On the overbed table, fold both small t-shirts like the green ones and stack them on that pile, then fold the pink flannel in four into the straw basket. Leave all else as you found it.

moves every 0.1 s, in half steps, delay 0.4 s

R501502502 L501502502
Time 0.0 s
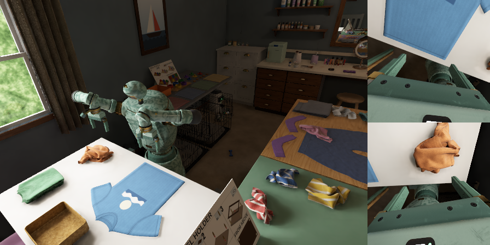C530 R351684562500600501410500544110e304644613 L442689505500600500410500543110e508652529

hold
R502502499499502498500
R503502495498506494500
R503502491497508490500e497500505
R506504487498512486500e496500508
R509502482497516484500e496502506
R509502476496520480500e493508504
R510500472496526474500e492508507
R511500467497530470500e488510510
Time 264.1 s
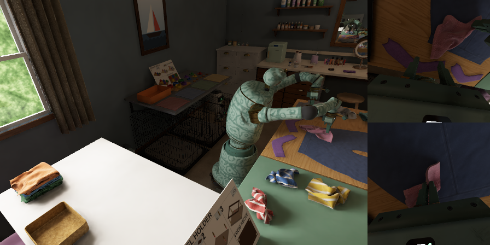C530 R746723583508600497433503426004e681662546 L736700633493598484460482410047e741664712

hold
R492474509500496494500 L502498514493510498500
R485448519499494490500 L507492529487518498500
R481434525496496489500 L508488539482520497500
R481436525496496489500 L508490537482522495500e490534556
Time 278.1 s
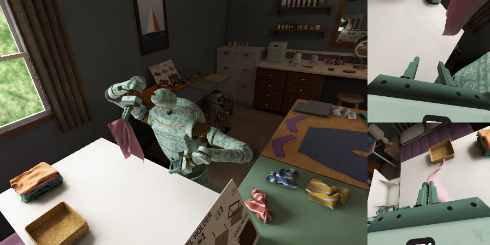C530 R416633491470565431419520555004e381627569 L473694468422556527511469595047e579686481

B516498495
B512498496
B507499498
hold
hold
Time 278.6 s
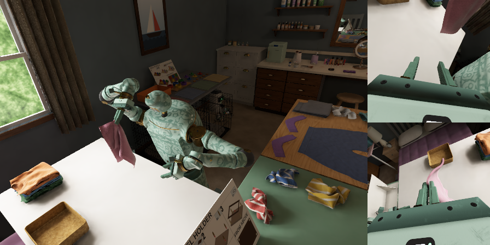C530 R407633485468566431420520557004e374627564 L463694461423556529513469594047e570686471

hold
hold
hold
hold
R499502498
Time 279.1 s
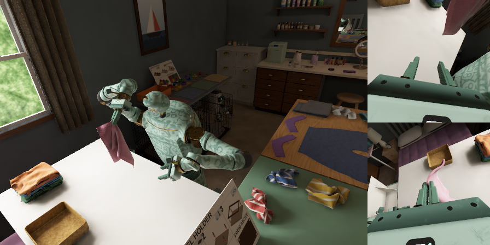C530 R406633484468565432420520557004e372627563 L462694460423556529514469594047e568686470

R492510482
R486518463497502499500
R481522454496504499500
R481522454496504499500
R482522456496502499500
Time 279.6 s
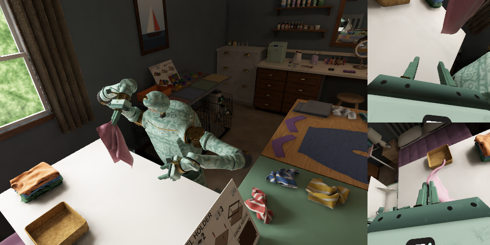C530 R404634481468565432420520557004e372628562 L462694460423556529514469594047e568686470

R483522455496502499500
R483522453496502499500
R483520453497504499500
R482520456497504499500
R482522456496502499500
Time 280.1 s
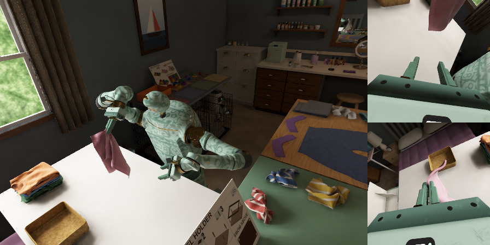C530 R400639470467564430422522558004e371634554 L461694460423556529514469594047e568686470

R482522456496502499500
R481520454496502499500
R483520453496504499500
R483522455496504499500
R482522456496502499500
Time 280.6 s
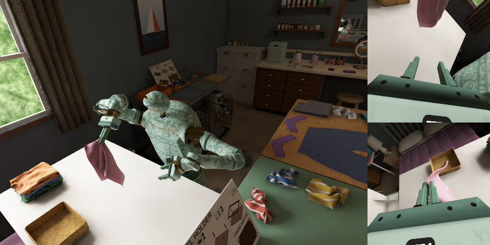C530 R395645457466562430423525559004e372641547 L461694460423556529514469594047e568686470

R482520457496502499500
R490512474
hold
hold
hold
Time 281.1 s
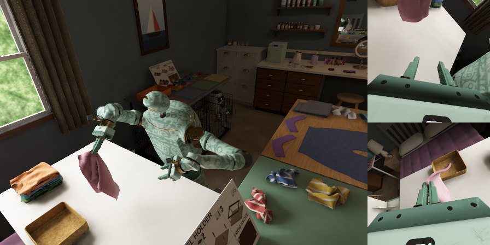C530 R389651443464560429425527560004e375647540 L461694460423556529514469594047e568686470

hold
hold
hold
hold
hold
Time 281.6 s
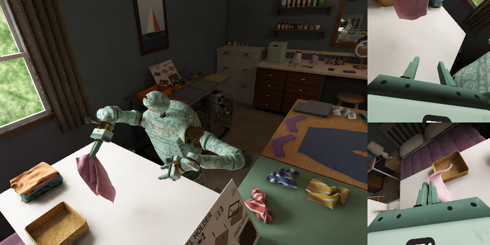C530 R389651443464560428425527560004e375647539 L462694460423556529514469594047e568686470

hold
hold
hold
hold
hold
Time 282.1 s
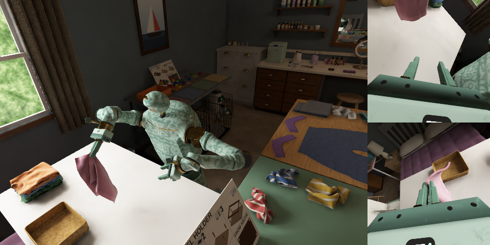C530 R389651443464560428425527560004e375647539 L462694460423556529514469594047e568686470

hold
hold
hold
hold
hold
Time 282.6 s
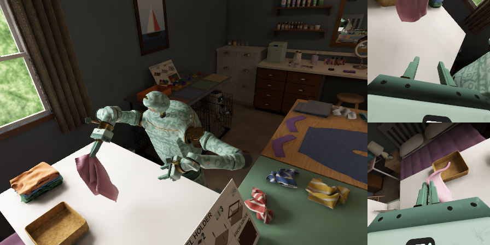C530 R389651443464560428425527560004e375647539 L462694460423556529514469594047e568686470

hold
hold
hold
hold
hold
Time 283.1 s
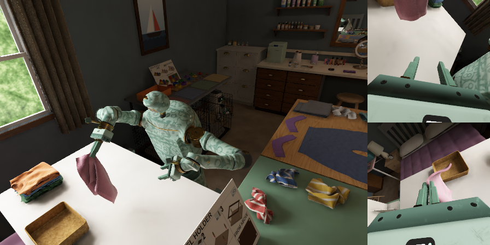C530 R389651443464560428425527560004e375647539 L462694460423556529514469594047e568686470

hold
hold
hold
hold
hold
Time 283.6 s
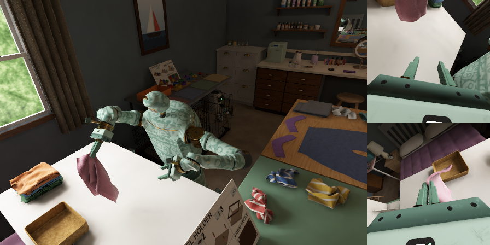C530 R389651443464560428425527560004e375647539 L462694460423556529514469594047e568686470

hold
hold
hold
hold
hold
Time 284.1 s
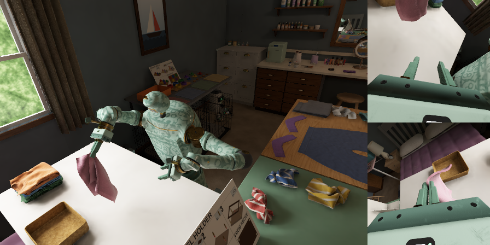C530 R389651443464560428425527560004e375647539 L462694460423556529514469594047e568686470

hold
hold
hold
hold
hold
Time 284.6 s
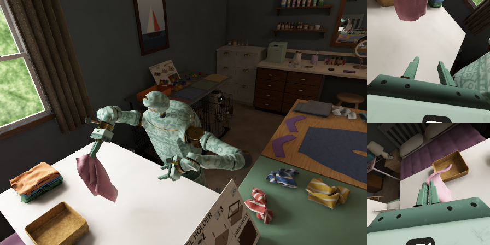C530 R389651443464560428425527560004e375647539 L462694460423556529514469594047e568686470

hold
hold
hold
hold
hold
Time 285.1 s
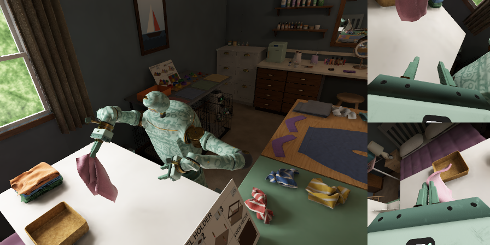C530 R389651443464560428425527560004e375647539 L462694460423556529514469594047e568686470

hold
B500491500
B500477499
R494502506499500498500 B500463499
B500457498
B500461499
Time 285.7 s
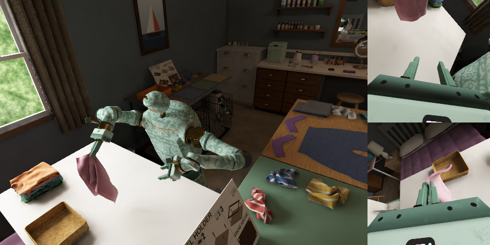C530 R389651443464560428425527560004e374647540 L461694460423556529514469594047e567686470

B500474500
hold
hold
hold
hold
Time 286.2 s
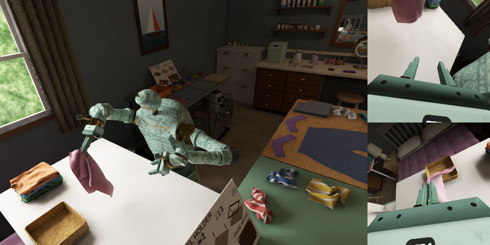C530 R372651455465560428425528560004e358647551 L445694471423556530514469594047e551686481

hold
hold
hold
hold
R483502524502502499500 L499500498496502495500
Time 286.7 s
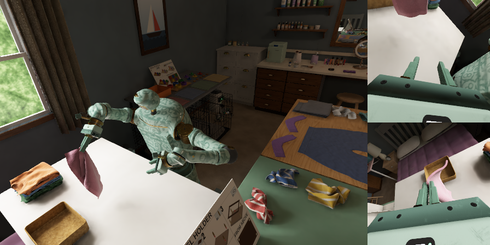C530 R372651455464560428425527560004e358647551 L445694471423556530514469594047e551686481

R468504546504502499500 L500500494493506492500
R458506558506502498500 L498500492493506490500
R459506557506502498500 L497502490492506488500
R461506556506502498500 L499500490490506488500
R461506555508502498500 L499500490490506488500
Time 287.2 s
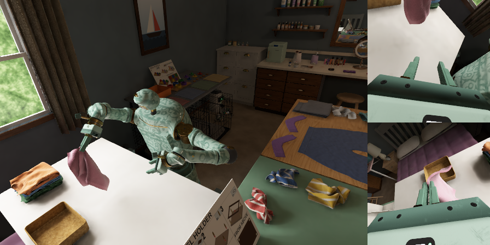C530 R369651459464561429425527561004e354647555 L445694470425559530515471595047e549686479

R459504555508502498500 L498500492490506488500
R461506556506502498500 L497500490490508488500
R460516559508502498500 L492500488489510485500
R456524560510500499500 L488498483486514481500
R454530561512500498500 L485496480483516480500
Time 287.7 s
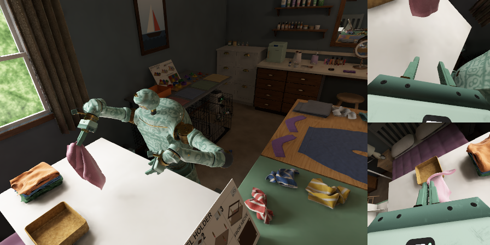C530 R360652473465565432426525563004e343648566 L444694468432568529517477596047e542688473

R461532556512500498500 L485496480484516482500
R489540531511498496500 L488498483487514485500
R517548501510496497500 L493500483490512488500
R533554485510496497500 L495500483491510490500
R535554485509496495500 L495500485491508490500
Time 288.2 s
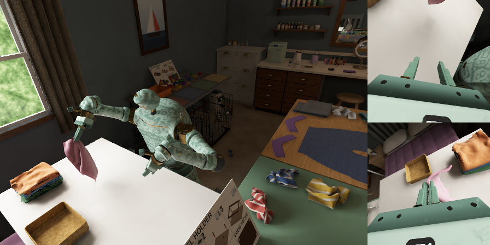C530 R349657488466570437426521564004e333651579 L441693463447580527526485595047e529686465

R531554486507496496500 L493498485491508490500
R533554485507496496500 L493500485491510490500
R536554482507496496500 L497502484491508492500
R542552480507496496500 L499502484492506496500
R544552482505496496500 L499502484495504497500
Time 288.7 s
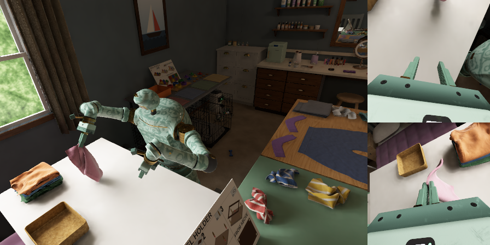C530 R354672487471577443424518563004e333655575 L439692458459588524535491593047e520682462

R544552482505494496500 L497502484495504497500
R543552482505494496500 L497504484494504496500
R543552482507496496500 L498504482494506496500
R544552480505496496500 L498502482495506497500
R544554480505494496500 L499502484493504498500
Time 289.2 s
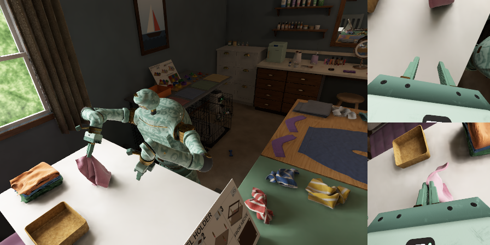C530 R364684483476580446423518561004e336659567 L438692454465591521540494592047e516680461

R543552482505494496500 L499502484493504498500
R543552482505494496500 L497502484495506497500
R544548482505494496500 L499504484495506497500
R544546480505494496500 L498506482495504497500
R546542479505494496500 L498506482494504496500
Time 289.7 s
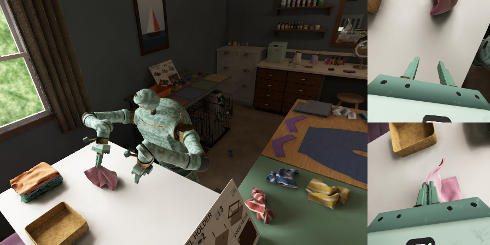C530 R375698477481584449421518558004e340665558 L437692449469593518544497590047e513679460

R546542481503494497500 L498506482494506496500
R546542481503494497500 L498506482495506497500
R546544481505494496500 L498506482495506497500
R546544479505494496500 L498506482495506497500
R546542479505494496500 L498506480495506497500
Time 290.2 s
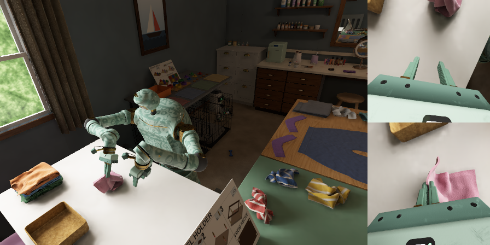C530 R387710471487587453418518555004e347671550 L437693444472595516548500588047e509678460

R551540477505494496500 L498510475495504497500
R557538475506494498500 L497516472495506497500e487494500
R559538473508494498500e555528468 L497518470495506497500
R555534474505494496500 L497516472495506497500
R535524485503494497500 L496512482
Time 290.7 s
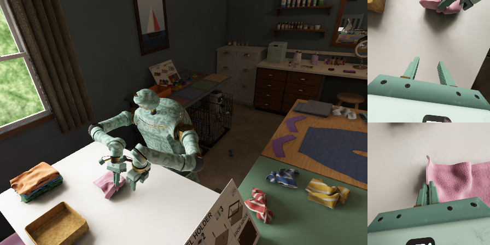C530 R399721465492590457416518552004e356677541 L436695438476596513553502585047e505678459

L498504494
hold
hold
hold
hold
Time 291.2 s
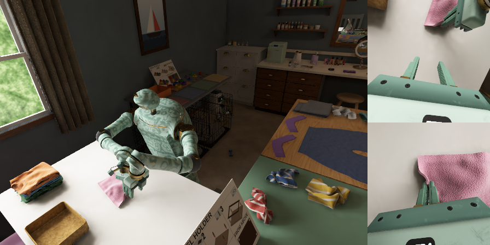C530 R411729459497592461414517548004e367683535 L435698432478597511557503582047e502679459

hold
L500500500
hold
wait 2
R503500501500500500510 L499502503500502500500
R503500501500500500513 L494504502
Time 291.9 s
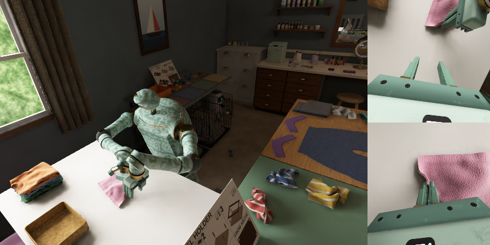C530 R411729459497592461414518548004e366683536 L435698431478597511557503582047e502678459

R502500499 L492506502497502499500
R502500499501500502509 L492504502
L492504502
R503496501500500500505 L492504502499502498500
R499480504503494501500 L489510504497504499500
R496462508506488504505 L484512503497504499500
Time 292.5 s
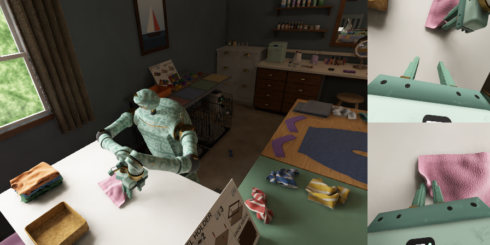C530 R411729459496592461414517549026e367682535 L434699432479597511558504581047e501679459

R494454508506486506500 L482514504497504499500
R496454508506488506500 L483514505497504499500
R497472505504492505500 L489508504
L497502503
hold
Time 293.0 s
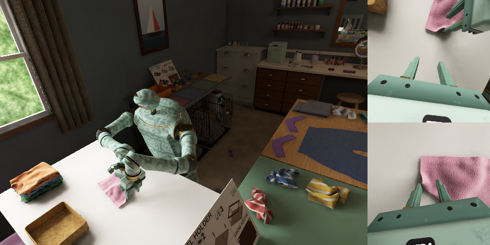C530 R411722460496593464411513543036e368678535 L430701432481598510560504580047e497680459

hold
R486498509505488503500 L491508505499502498500
R469494516508474504504 L482514508
R460494519508468506500 L476518510499502496500
R461496521508468506500 L478518509497502497500
R462494520509470508500 L478518509497504497500
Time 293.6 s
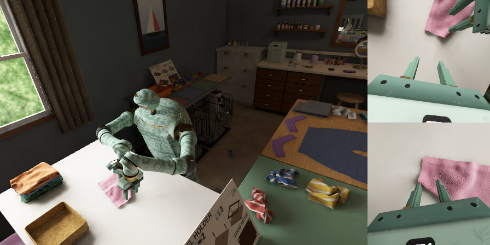C530 R410718460496594465409510539036e367676536 L429702432481598509561504579047e495680458

R462494520510470505504 L478518509497504497500
R462494519510470505500 L478518509499504496500
R460496519509470508500 L478518509499502496500
R462494520509468508500 L478516509497502497500
R462496520510468505500 L478516509497502497500
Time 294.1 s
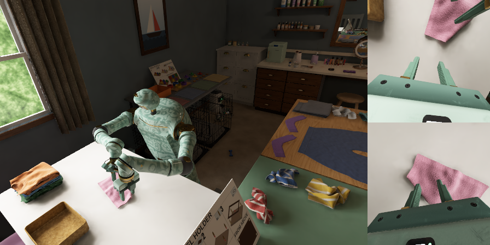C530 R400716465499596472401503512044e360677539 L422706435484598508564504577047e490682459

R458502520509470503500 L476518510497504497500
R452510522508468504500 L473522513499504496500
R450516522508468504500 L472522511499504496500
R450516522508468504500 L472522511499504496500
R450514520508468504500 L472522511497504497500
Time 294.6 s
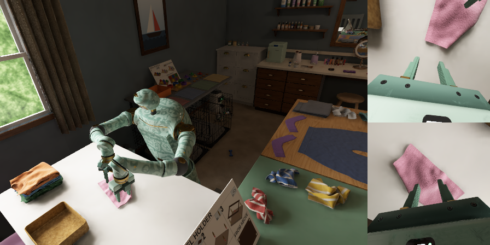C530 R389715471502598481402498481044e354678543 L416711437488599506566503575047e484684459

R449514523509466503500 L472522511497504497500
R450514522509466501500 L473520513498504494500
R450514520507468502500 L473520513498504494500
R450516522508468504500 L472520511497504497500
R454514521508470504500 L476522510497504497500
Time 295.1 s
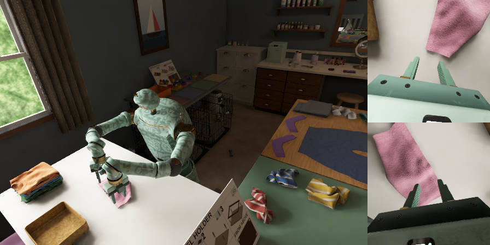C530 R376718476503599488411498454044e347682548 L409716440492600505569502573047e476686461

R473508513505482503500 L483514507
R489504506503494501500
hold
R503502501500500500500 L503500501
R503506501 L501506502
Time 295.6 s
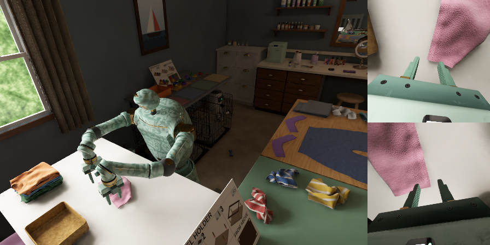C530 R364721482504600496428500431044e343685551 L402722442497600504571500570047e469687463

R504528501500504500500 L498528501500504500500
R506550500500506500500 L497550499500506500500
R504548501 L497548499
R501532502 L498532501
R501522504 L501522502
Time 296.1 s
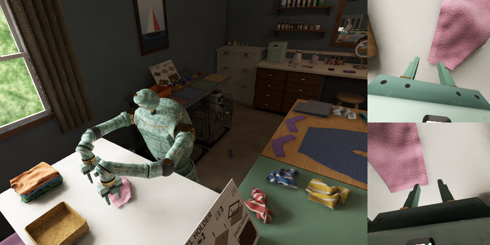C530 R363722482504600497428500430044e343686551 L401722442496600504572500570047e468689464

R503520501498500501494 L503522501500500500493
R505514503 L503514501
R506508504500500500492 L506506504500500500493
R506508506 L508504506
R504508507500500500493 L506504506500500500493
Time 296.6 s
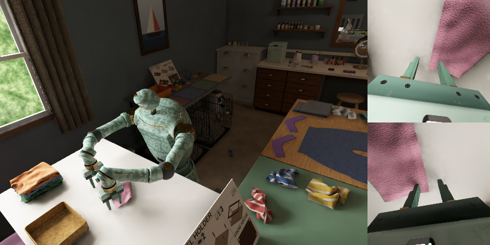C530 R364732482504600496427500432043e343692552 L401732442497600504573500568047e469695464

R507508508 L506504506
R506508506501500502493 L506504506500500500493
R507508508 L509504508
R507508508502500499493 L508504506500500500493
R507508508 L506504506
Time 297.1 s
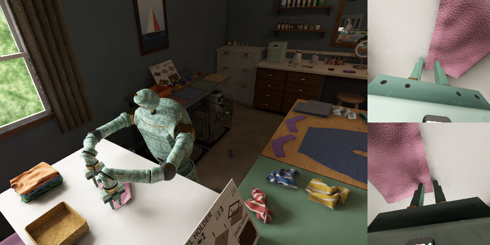C530 R365732483504600496427500432023e342693553 L402733443497600504573500568028e471695463

R506508506500500500497e500506500 L506504506500500500494
R507508508 L507504508
R507508508501500502497 L506506506500500500497
L504504505
R503508501502500499500
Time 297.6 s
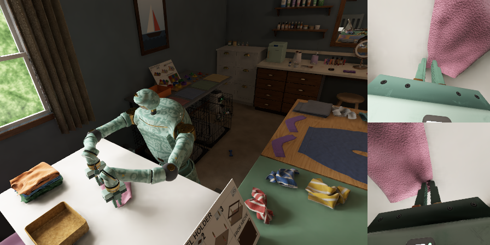C530 R367732485504600496427500432004e342693554 L404733445496600504573500568007e473696463

hold
R503504501 L500500500502500499497
R506488504 L503484503
R508470506 L504466507
R509456508 L507454508
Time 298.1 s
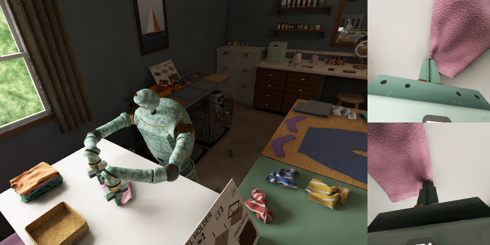C530 R368732486504600496427500432003e341693554 L405733446496600503573500568003e474696462

R508456506 L507456508
R503474503 L504474505
R501492502
hold
hold
